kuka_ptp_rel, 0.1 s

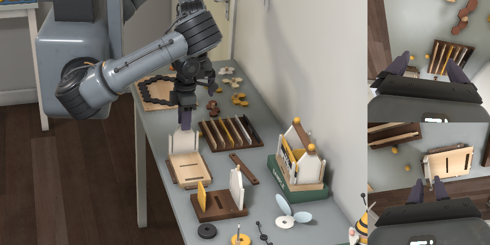R joints 122 2 -111 122 -56 17 14, 304 30 134, 0 1 -100, 26 -97 -1, 30. L joints 119 47 -115 137 -74 11 103, 340 205 142, 0 0 -100, 97 26 0, 94. Torso joints 523. Base. Camera 309 -1598 1165, 0 85 -53, 100 2 2

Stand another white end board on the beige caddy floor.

R: PTP_REL {A1 2.19, A2 2.01, A3 1.42, A4 0.43, A5 -0.83, A6 2.92, A7 -3.05}
